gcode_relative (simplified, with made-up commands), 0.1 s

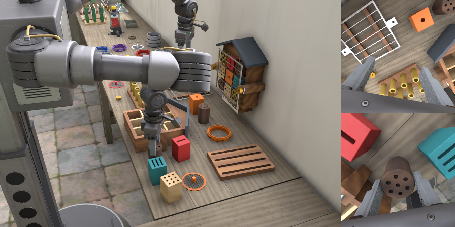R 379 -141 877, 0 0 -100, -41 -91 0, 52. L 599 263 1047, 0 0 -100, -61 -79 0, 76. Base. Camera 231 -1013 1585, 19 82 -54, 97 -23 0

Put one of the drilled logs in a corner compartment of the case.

T1 G91 G1 X0.0 Y0.0 Z0.0 A0.0 B0.0 C0.0 S16.1
